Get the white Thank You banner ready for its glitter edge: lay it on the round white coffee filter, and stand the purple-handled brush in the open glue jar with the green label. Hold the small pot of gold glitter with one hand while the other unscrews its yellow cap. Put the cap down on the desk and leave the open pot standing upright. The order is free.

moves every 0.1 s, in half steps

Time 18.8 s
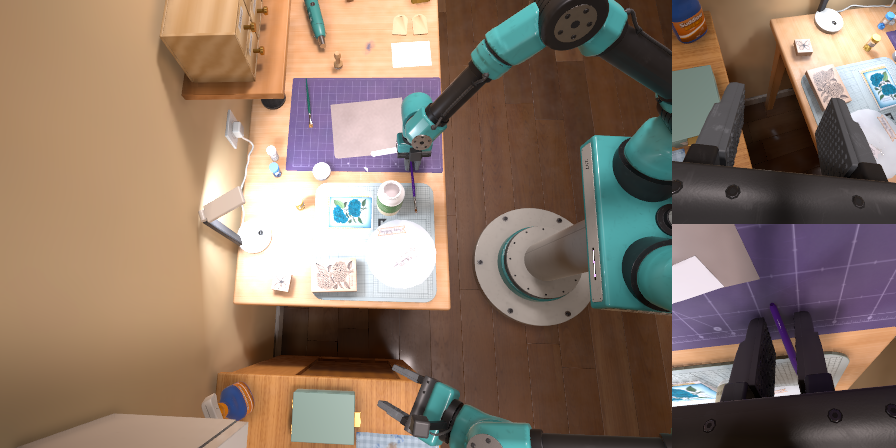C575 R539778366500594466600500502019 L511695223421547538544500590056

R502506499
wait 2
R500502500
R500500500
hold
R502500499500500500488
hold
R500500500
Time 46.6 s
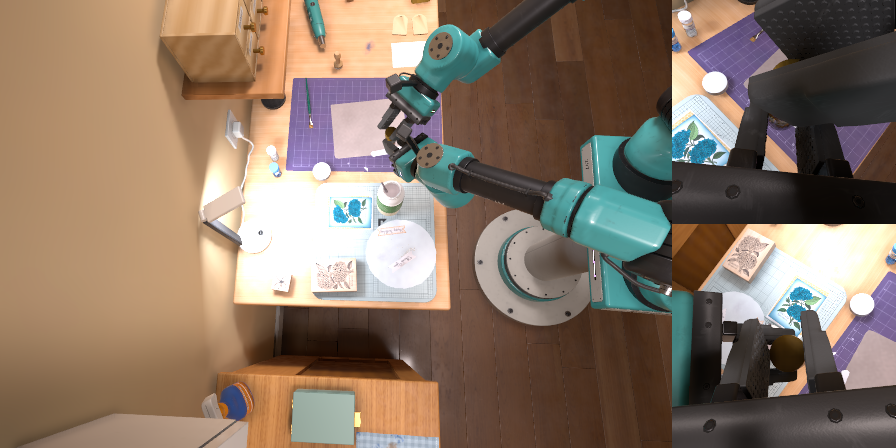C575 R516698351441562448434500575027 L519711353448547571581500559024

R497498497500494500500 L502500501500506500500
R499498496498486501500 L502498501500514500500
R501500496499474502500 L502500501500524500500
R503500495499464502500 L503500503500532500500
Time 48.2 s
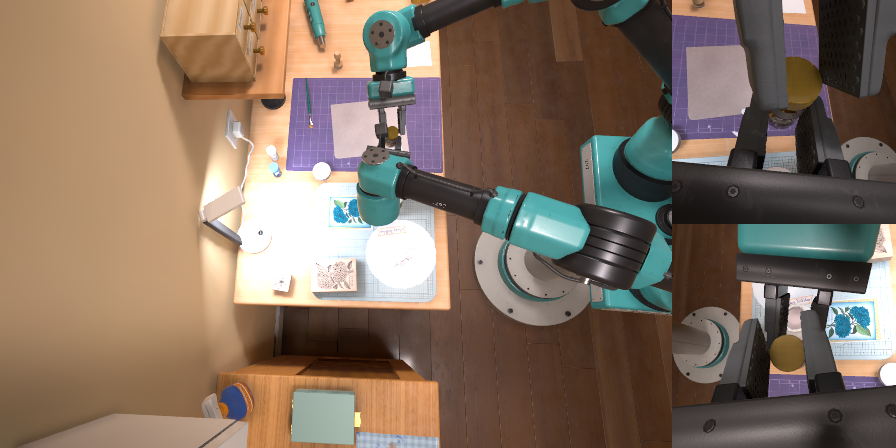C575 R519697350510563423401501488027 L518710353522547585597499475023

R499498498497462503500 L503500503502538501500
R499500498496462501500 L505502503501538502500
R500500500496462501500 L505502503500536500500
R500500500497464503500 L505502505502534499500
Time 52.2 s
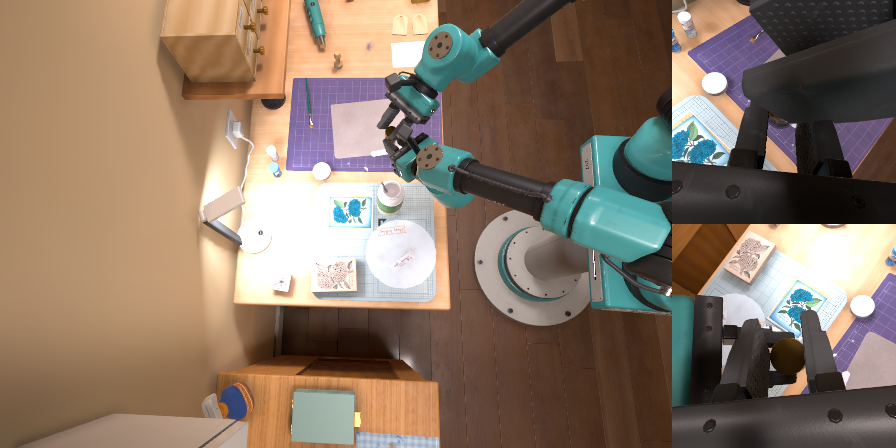C575 R516697351441561448434500575027 L519710353448547571581500559023

R502500499500494500500 L501500502500506500500
R501500498500486500500 L501500502500514500500
R501500498500476500500 L501502502499522498500
R503500495500468500500 L501500502500528500500
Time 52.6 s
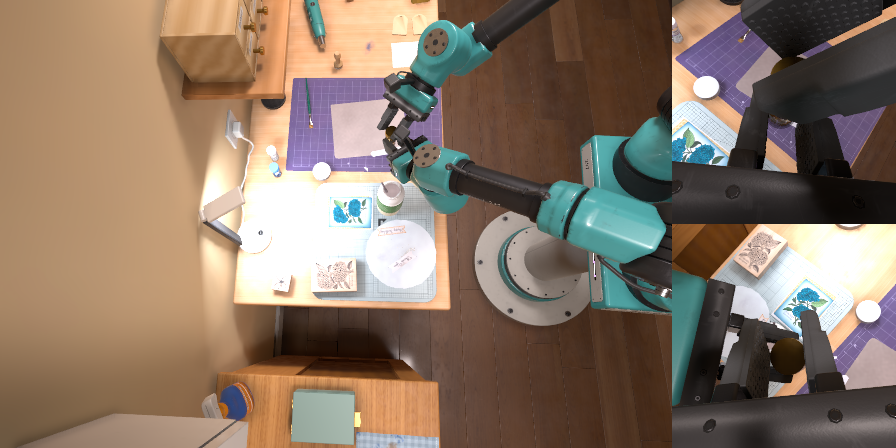C575 R516697351448562441425500566027 L519710353457547577588500548023

R503500497500464500500 L501500502500532500500
R503500495500462500500 L500500500500534500500
R501500498498460501500 L501502502500536500500
R503500497499460502500 L501500502500536500500
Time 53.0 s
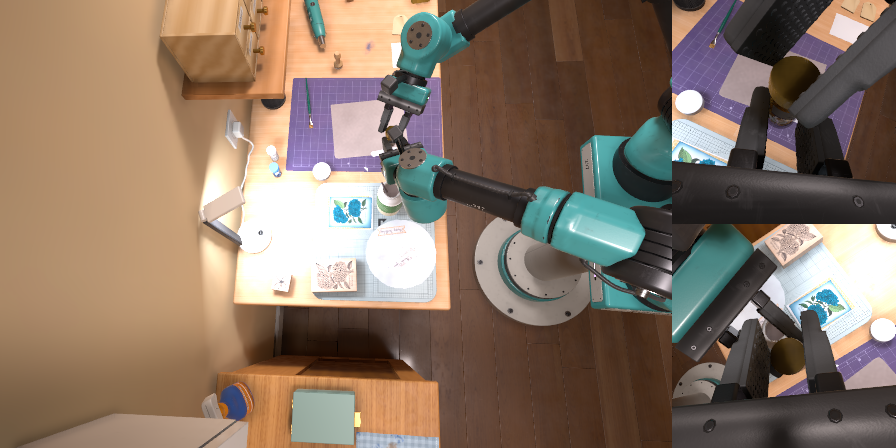C575 R517697350468562428409500541027 L519711353478547586597500525023

R501498498499462502500 L501500502500536500500
R501500498498462501500 L500500500500536500500
R501500498498462501500 L502500501499536498500
R501500498499460502500 L501500502502536499500
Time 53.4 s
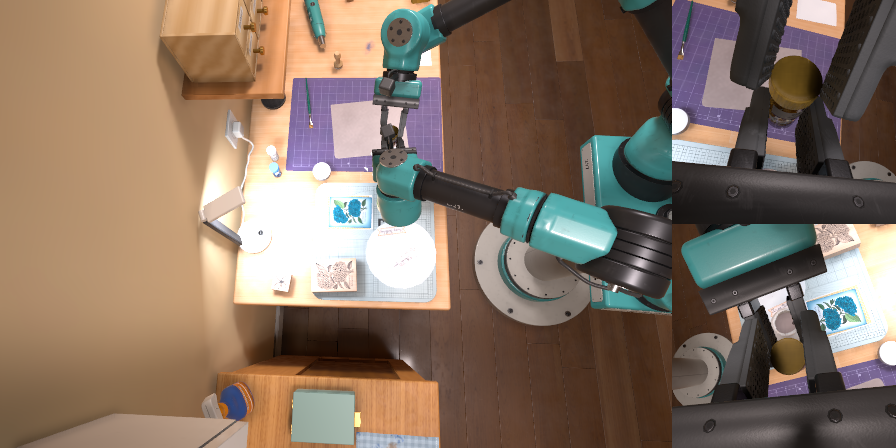C575 R518697350490562422401501514027 L519711353502548588600500498023

R501498498499462502500 L502500501502536499500
R499498498499462502500 L502500501500538500500
R500498500497460503500 L502500501502538499500
R498500501497462503500 L502502501502536499500
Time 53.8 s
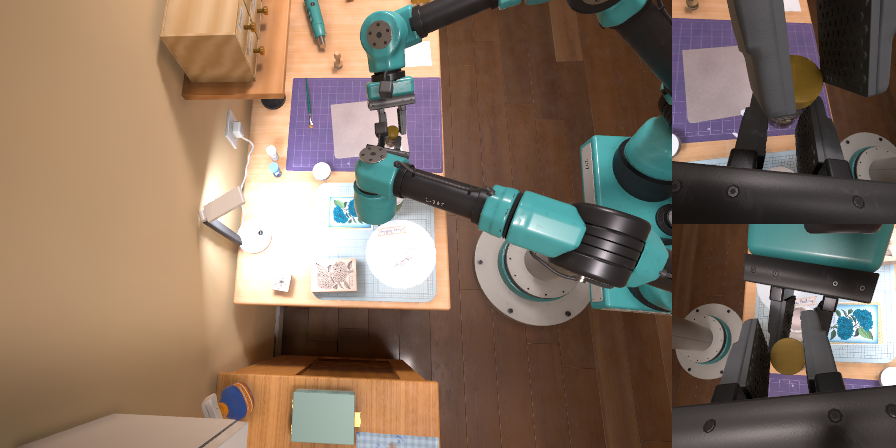C575 R520697350514562423401502484027 L518711353525548584596500472023

R498500501497462503500 L502500501502536499500
R498498501497462503500 L504500501502538499500
R498498501497462503500 L505500503502538499500
R499498502497466505500 L505500503502534499500
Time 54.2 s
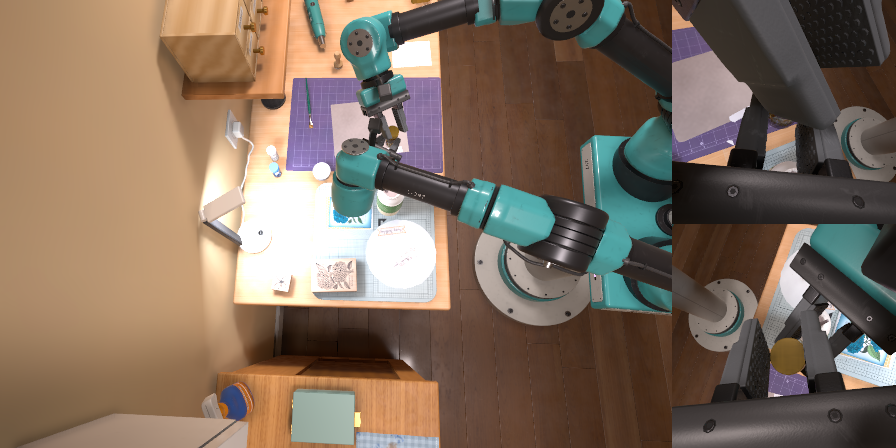C575 R521696350535562430410502457027 L518710353546547575586499448023

R497500503497474505500 L505502503502526501500
R494500502497482503500 L505502503502520501500
R494496502
R492492502497498505500
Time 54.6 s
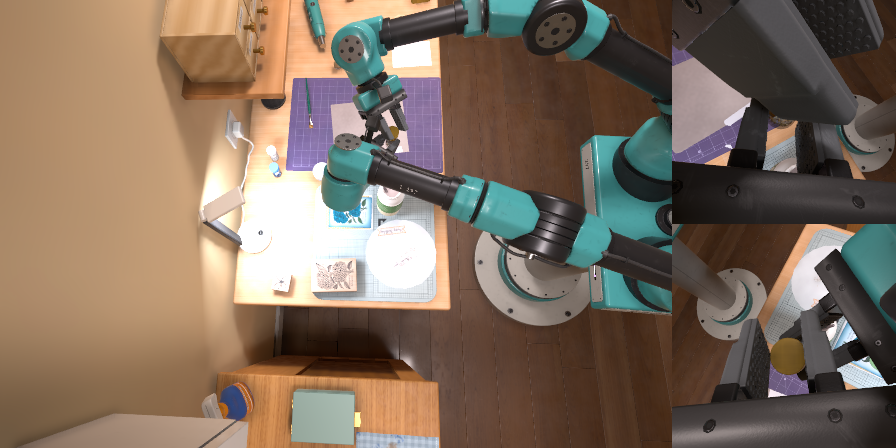C575 R521696350543561434415502447027 L518710353553547570580499440023

R492488502
R492486500
hold
R492488502
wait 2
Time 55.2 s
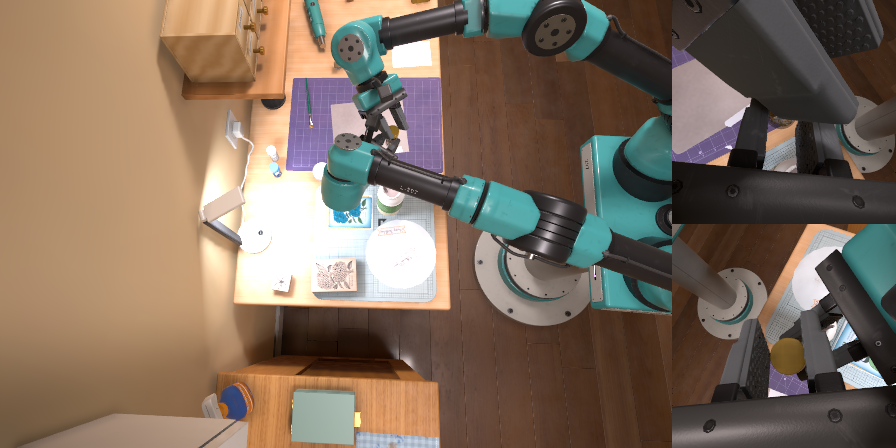C575 R521696350544561434416502446027 L518710353553547570580500440023

R495498503
R498506507497502505510
R498504507497502505508
hold
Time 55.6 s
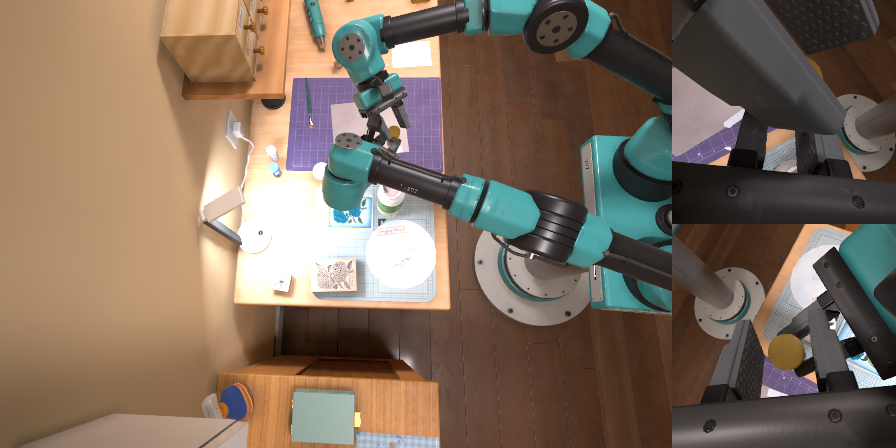C575 R521697351542562434415501447035 L519711353554547570579500439023

R499500498 L500498500500500500500
hold
R498500499500506500500 L500500500500494500500
R498500501500514500500 L500500500500486500500
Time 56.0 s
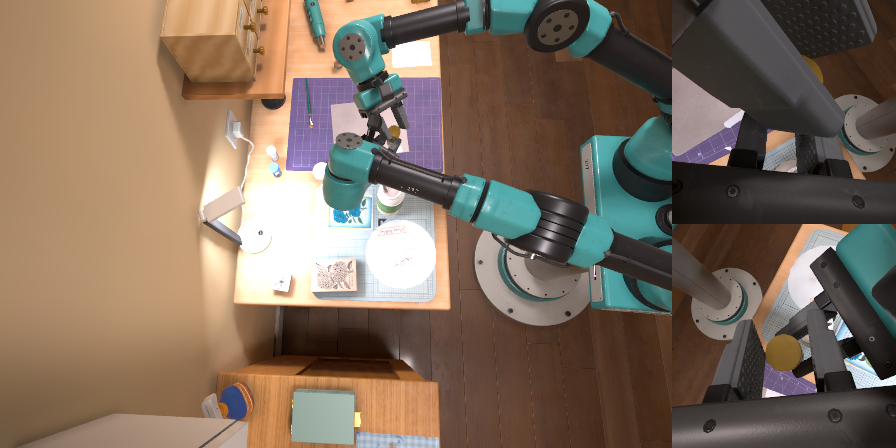C575 R521697351541561432414500448035 L519711353553547571580500440023

R498498501500524500500 L500498500500478500500
R496500499500532500500 L500498500500472500500
R495500497500536500500 L499500498500468500500
R496500499500538500500 L500500500500466500500
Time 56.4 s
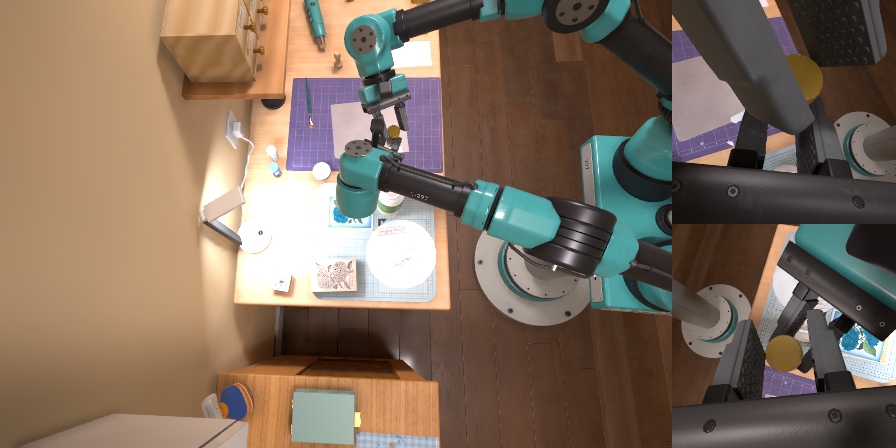C575 R520697351525561425405500468035 L519711353538547580590500457023

R496498499502540501500 L500498500500464500500
R496500499502540501500 L499500498498464501500
R496500499500538500500 L499500498498464501500
R496500501500538500500 L500498500500464500500
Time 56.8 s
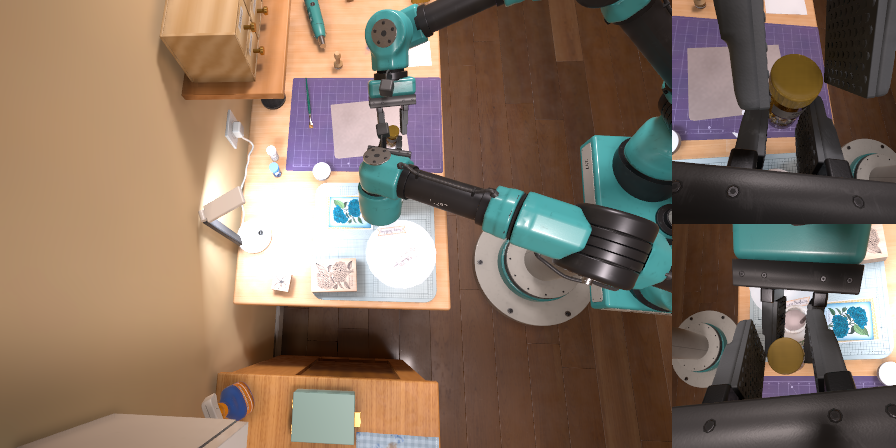C575 R519697350502562421400500498035 L519711353515547587599500483023

R496498501500538500500 L500498500500466500500
R496498501500538500500 L500500500500466500500
R496500501501538502500 L500500500500464500500
R496500501501538502500 L502498499500464500500
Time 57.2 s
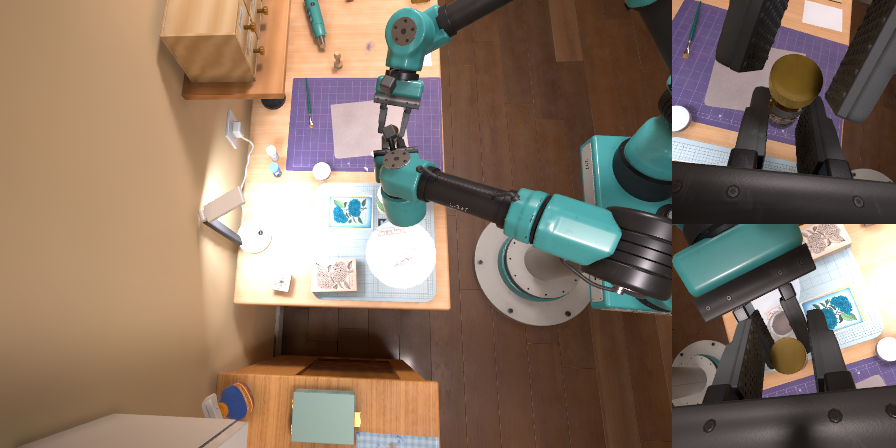C575 R518697351479561424404500526035 L519711353491547588600500510023

R495500503502538499500 L500500500500466500500
R497500503502540499500 L500500500500464500500
R497500503500538500500 L500500500499466498500
R496500501500538500500 L502500499499466498500
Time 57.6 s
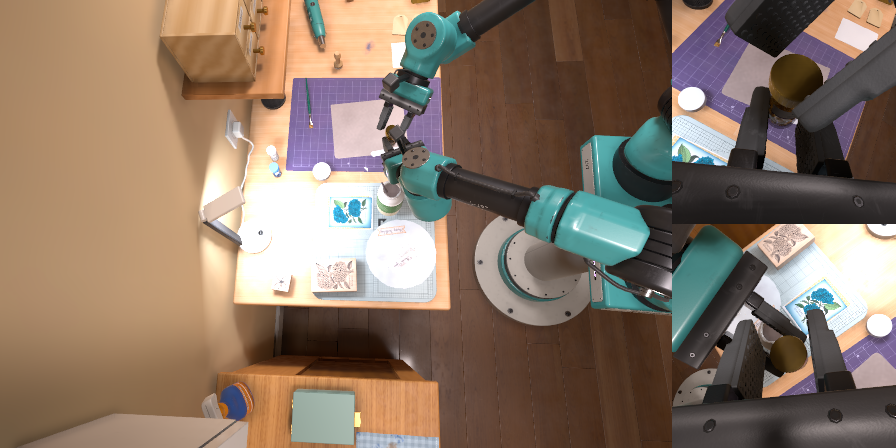C575 R517697351458562433415500553035 L519711353469547583593500536023

R496500501500538500500 L500500500500466500500
R496498501501534502500 L500500500498468501500
R497500503502526499500 L500500500498476501500
R500500500502518499500 L502498499500484500500
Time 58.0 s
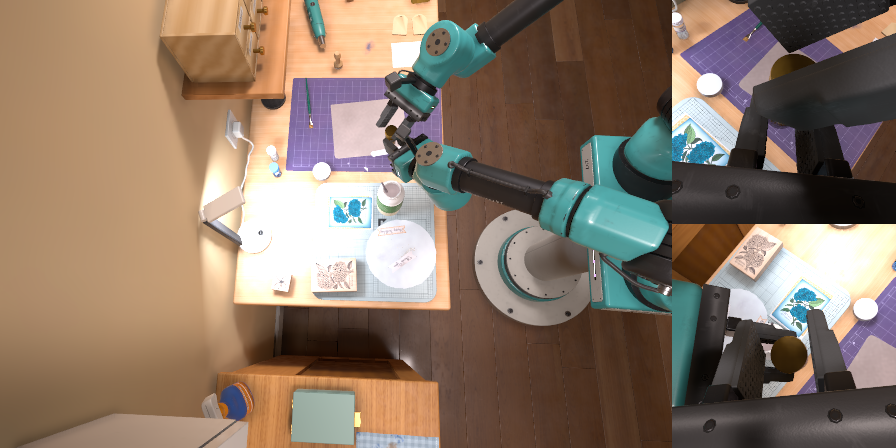C575 R516697352443562446431500572035 L519711353450547573583500556023

R500500500500510500500 L500500500500492500500
hold
hold
R500500500500500500465
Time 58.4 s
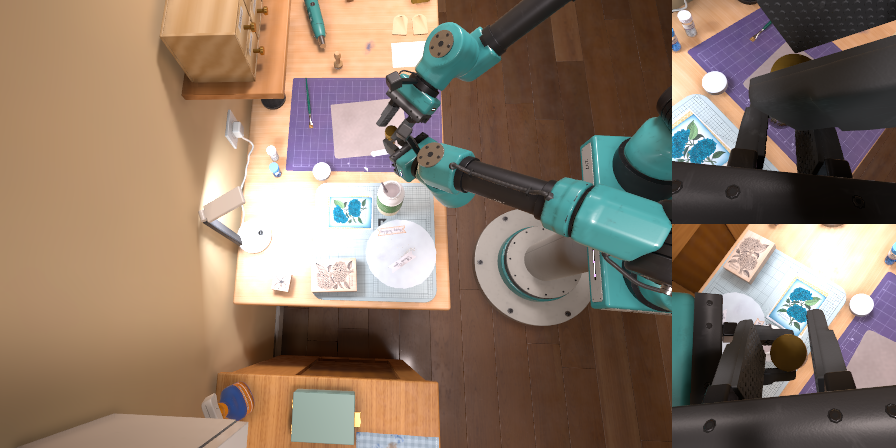C575 R516697352441562448434500575035 L519711353448547571581500559023

hold
hold
hold
R499500498500498500500
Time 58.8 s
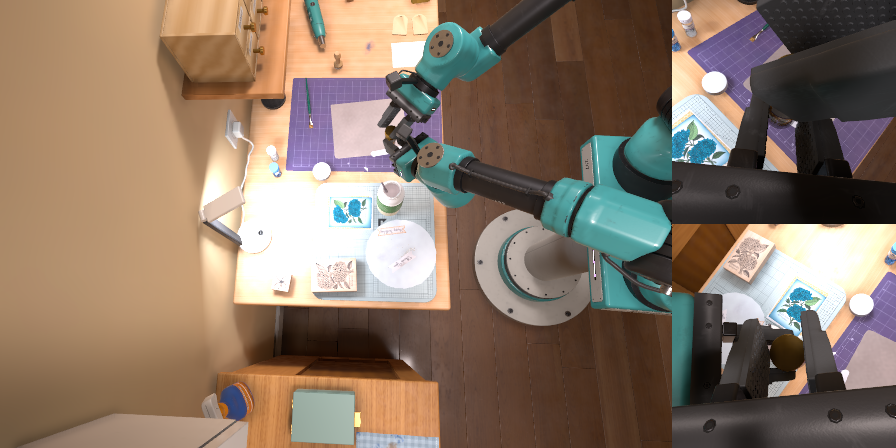C575 R516697352441562448434500575027 L519711353448547571581500559023

R499500498501492502500 L500500500500506500500
R501500498501486502500 L501500502500514500500
R501500498500476500500 L501500502500522500500
R501500498500468500500 L501500502500528500500
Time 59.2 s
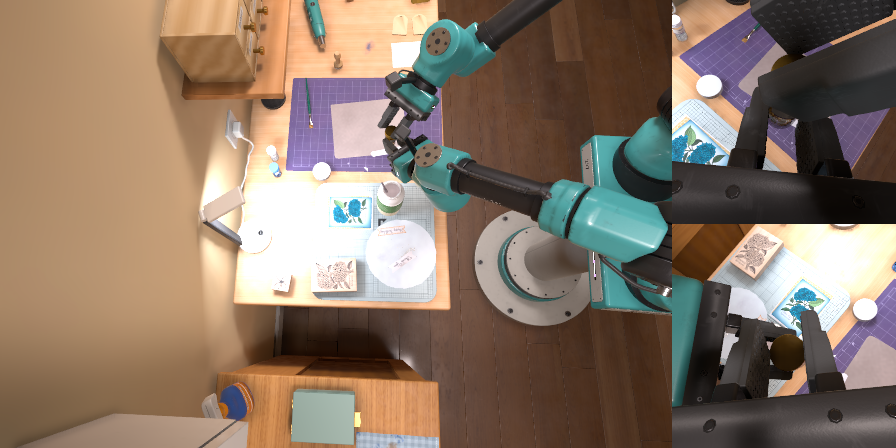C575 R517696351446562442427500568027 L519710353455547576586500551023

R503500497500464500500 L501500502500534500500
R503500497500462500500 L502500499500536500500
R503502497500460500500 L501502502500536500500
R503500497500462500500 L501500502500534500500
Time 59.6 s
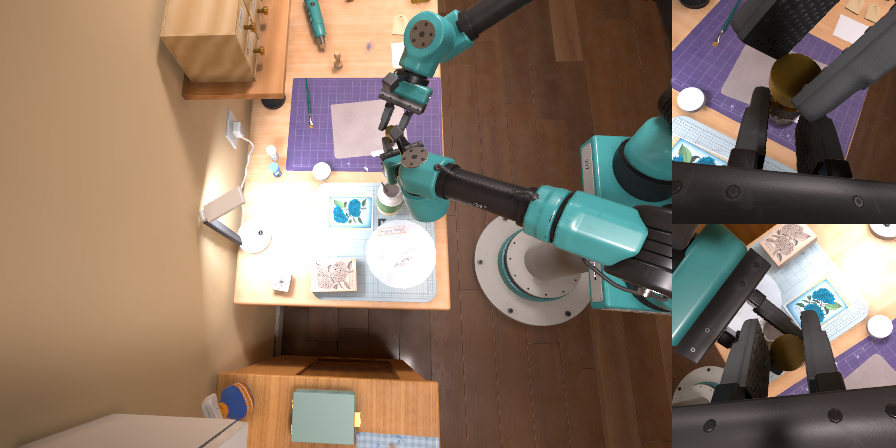C575 R517697351465562430411500545027 L519711353476547585596500527023

R503498497498462501500 L501500502500536500500
R503500497498462501500 L501500502500536500500
R501500498498460501500 L500500500500536500500
R501500498498460501500 L500500500500536500500
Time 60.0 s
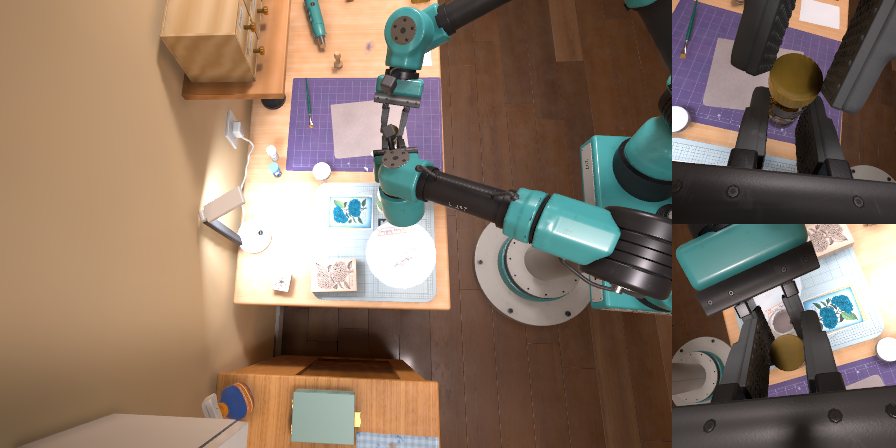C575 R518696351487562423401500517027 L519711353499547588600500501023

R502500499498462501500 L501500502500536500500
R502498499500462500500 L501500502501536502500
R502498499500462500500 L501500502502536501500
R502500499499460502500 L501500502502536499500
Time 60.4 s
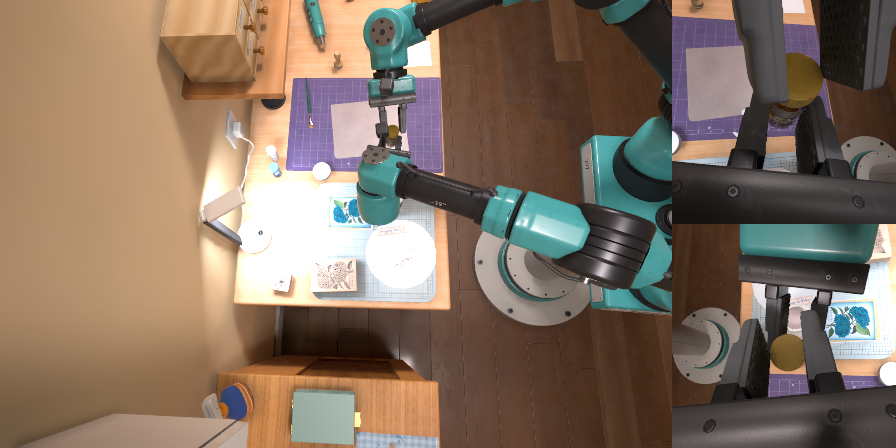C575 R519696351510562422401501488027 L519710353522547585597500475023

R502500501499460502500 L502500501500536500500
R502500501498462501500 L502500501500536500500
R501500502498464501500 L502502501501536502500
R501500502500466500500 L502502501502532501500
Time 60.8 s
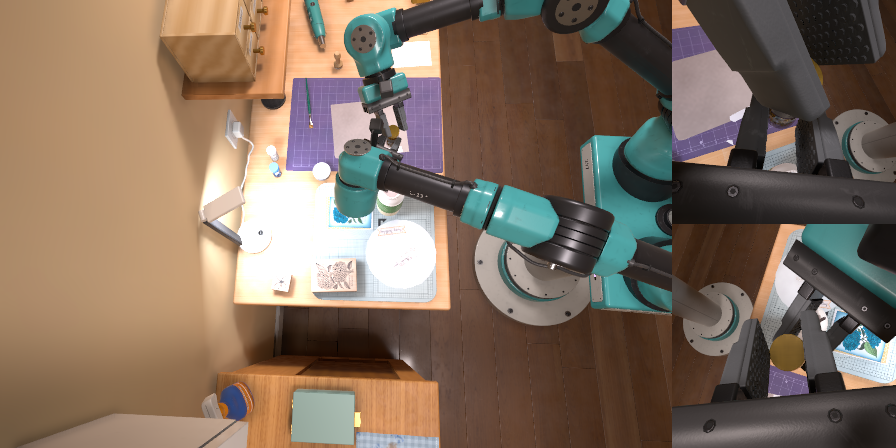C575 R521696351532561428408501460027 L519711353544547576587500451023

R501498502501472502500 L502500499502526499500
R499498502499480502500 L502500499500520500500
R497494503 L502500501
R496494501 L502500501502504501500
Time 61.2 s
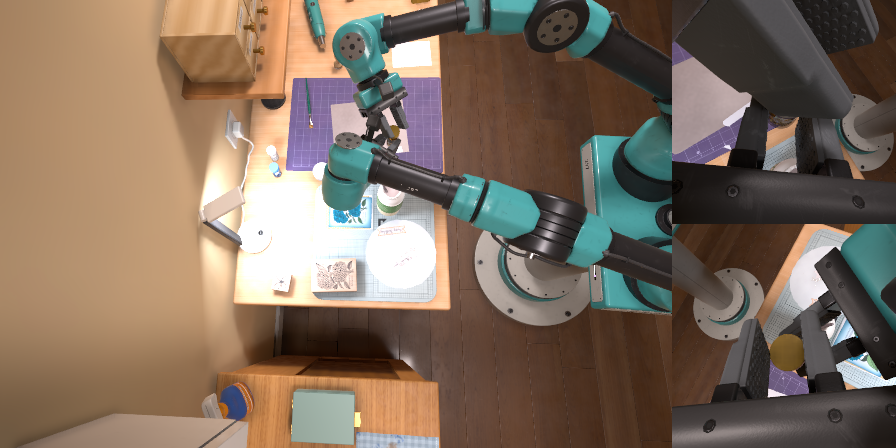C575 R521696351543561433415501447027 L518711353554547570579499439023

R496490501501500502500
R496490501
hold
hold
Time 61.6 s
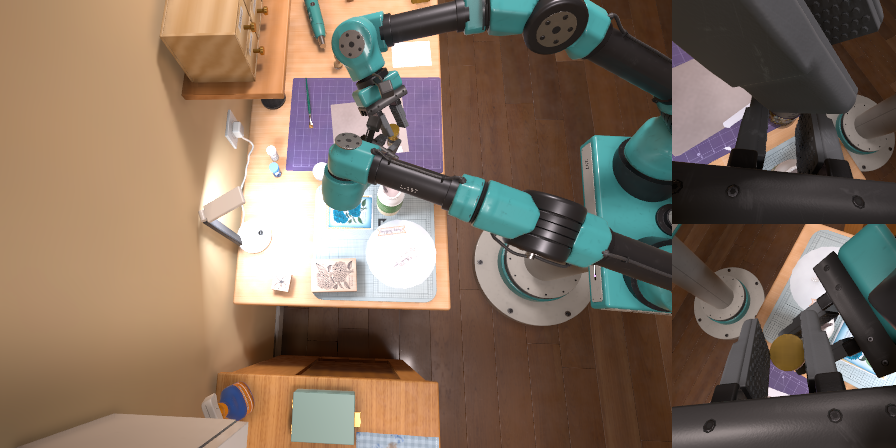C575 R521695351542562434415500447027 L519711353554547569579500438023

R500498500
hold
hold
hold
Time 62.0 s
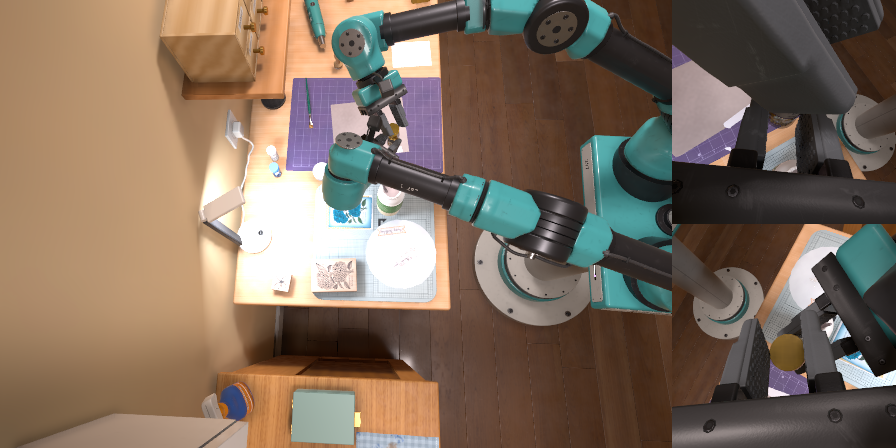C575 R521694351542562433415500447027 L519711353554547570579500438023

R503490510502506501500 L489504499496494501500
R504482522504512501500 L478510495490488503500
R506490544507520502500 L466518490485480504500
R502510564509526502500 L455524487481474505500
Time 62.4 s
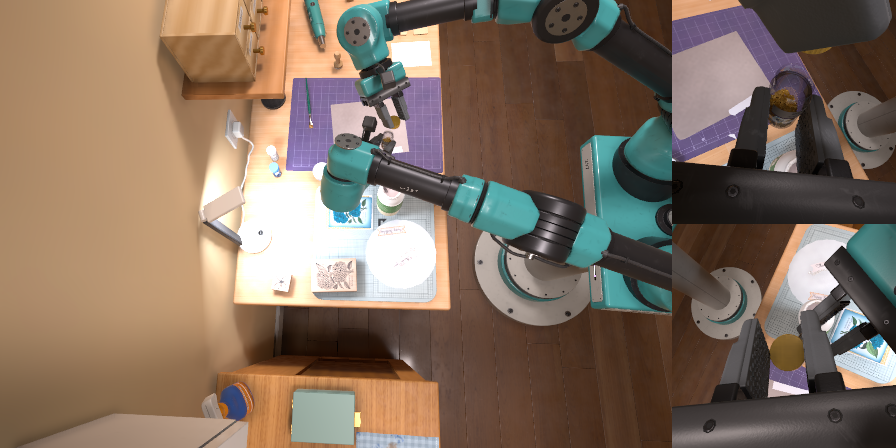C575 R521692356536564432411501454027 L514713352547552571584498446023

R500532577509526502500 L449526489481470505500
R494554578507526502500 L447528487483468505500
R494560580505526503500 L446528485483466507500
R494560580505526503500 L446528485485464506500
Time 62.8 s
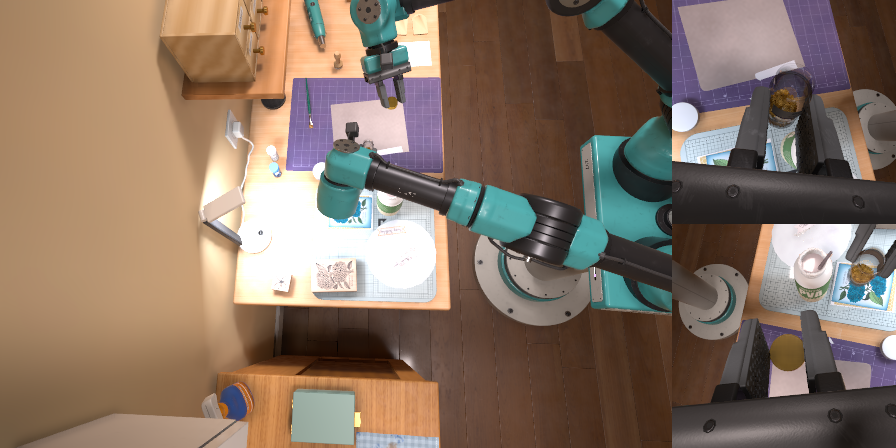C575 R520702373521568429404501473027 L503719349528564572594495467023

R494560580505526503500 L445532488487462506500
R493560583502526501500 L444536486489462505500
R494560580502526501500 L447536487491464506500
R494562580501526502500 L447540487494462508500
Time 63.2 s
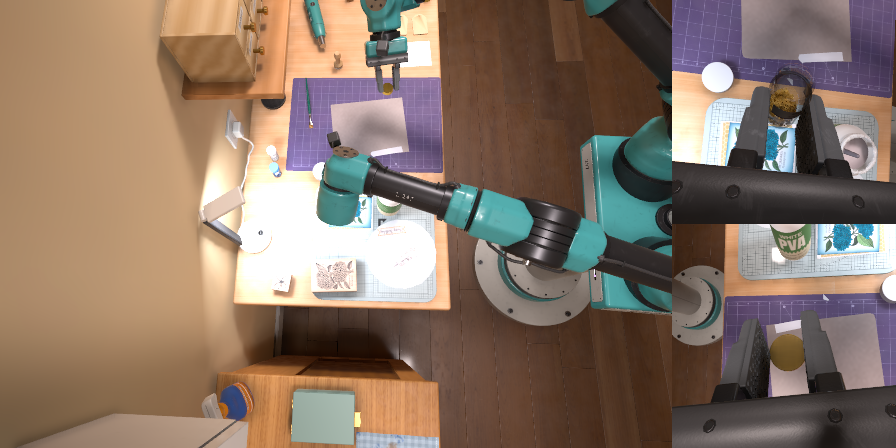C575 R519716391506569428400500492027 L491726346506570571600497494023

R494560580499526502500 L449546487498460507500
R494560578499524502500 L451546486500462506500
R494560578499524502500 L451550486502462506500
R494564580496524501500 L449556487504460507500
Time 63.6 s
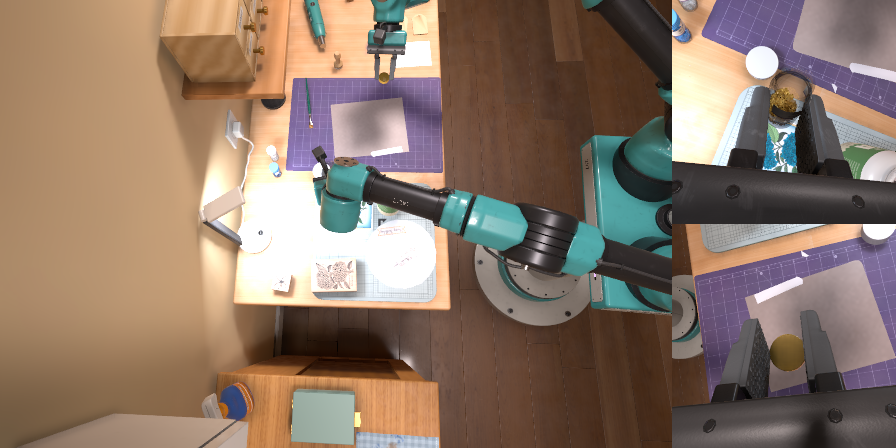C575 R517729409491568427401499511027 L480736343483570569597502523023

R494564578496524501500 L450562484506462507500
R493564576496522501500 L453562486508464508500
R496564578494520502500 L453568488510462508500
R497566575494520502500 L455570487513464509500
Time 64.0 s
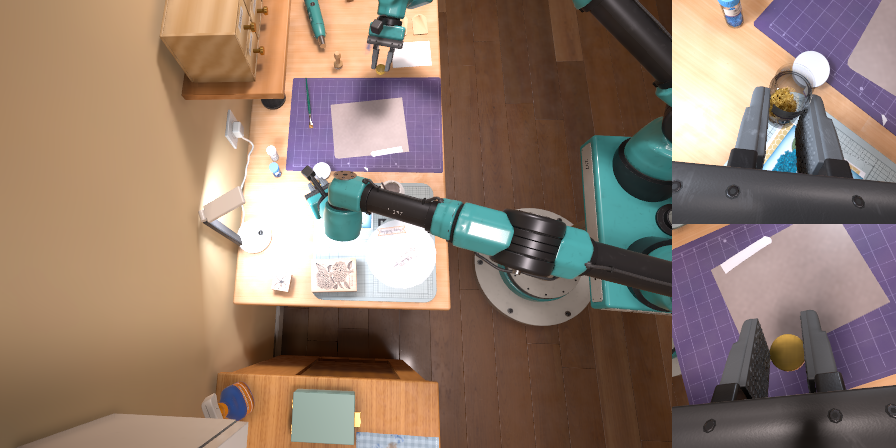C575 R516743426479565427404499528027 L470749340460565565587505549023

R497570573496518501500 L455570485515464509500
R496570569496514501500 L455568485517466510500
R497578567496510501500 L458570489519468509500
R498576561498506501500 L461566487519472509500
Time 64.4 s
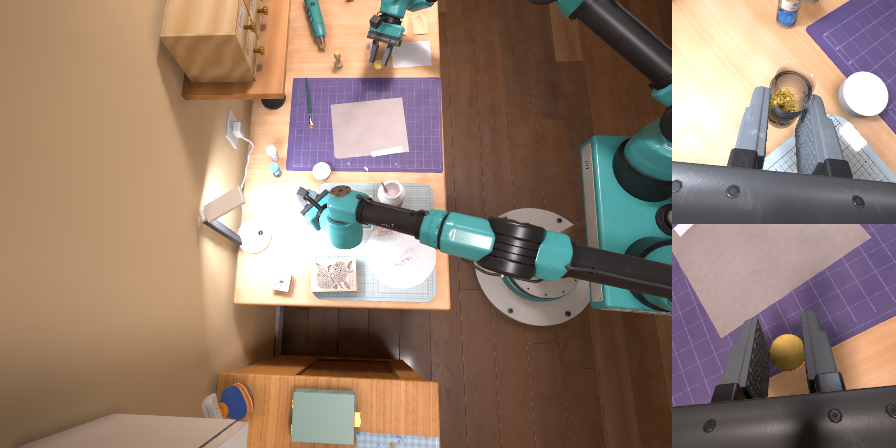C575 R515759442470562428407500538027 L460764337440554560572503570023

R500576556498504501500 L471560491514480507500
R500566546498504501500 L484550494507488504500
R499552529 L493538498
R499534511 L500524500
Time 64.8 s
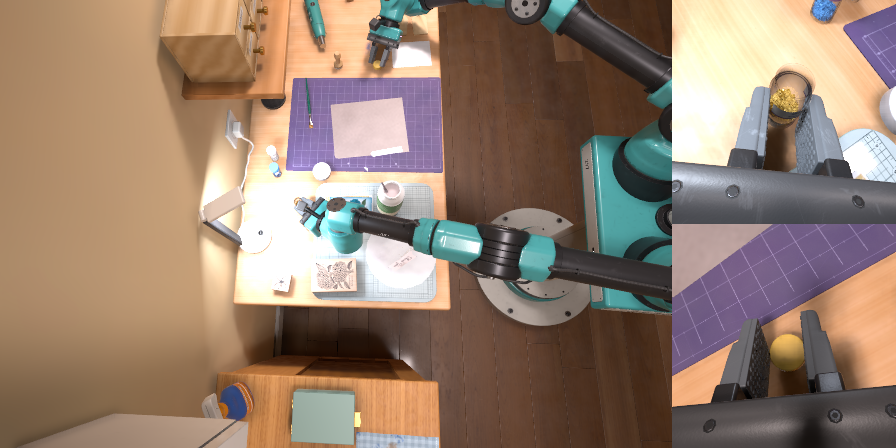C575 R515773452468561428408500540027 L456775336432547556564500577023

R499518504
L500504500
hold
hold
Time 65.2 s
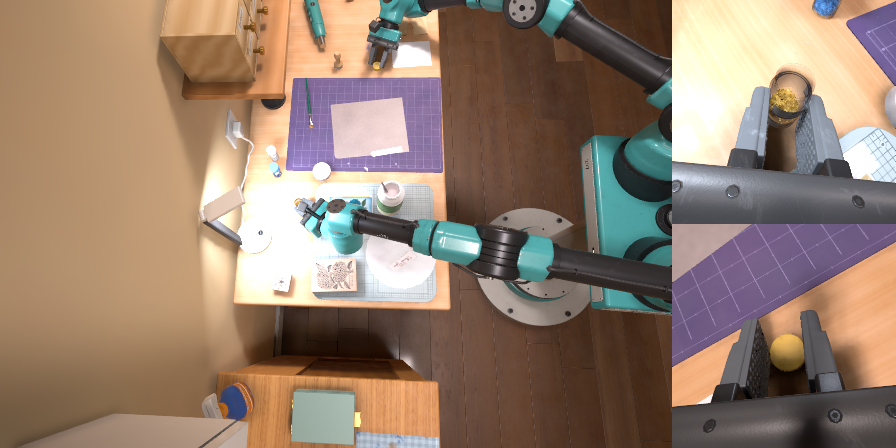C575 R515775452468562428408500540027 L456776336432547556564500577023

R499502498500500500515 L500504500500500500523
hold
hold
hold
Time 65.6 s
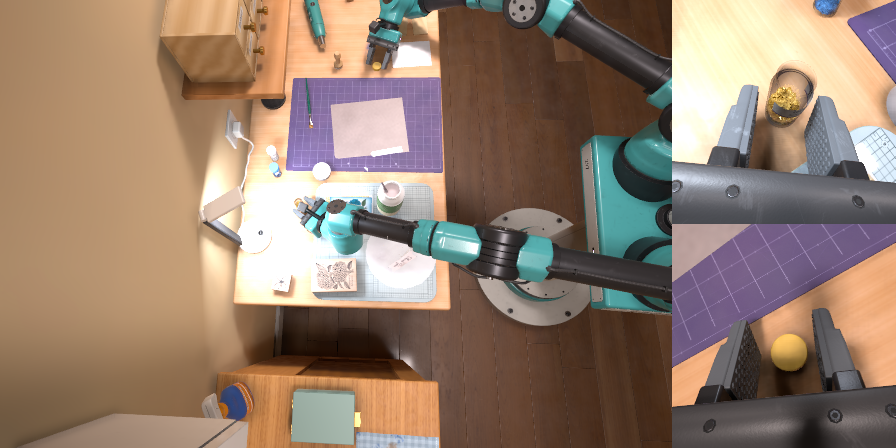C575 R515775452468562428408500540042 L456777336432547556564500577043

hold
hold
R500492500 L503496497
R500480500 L510492491
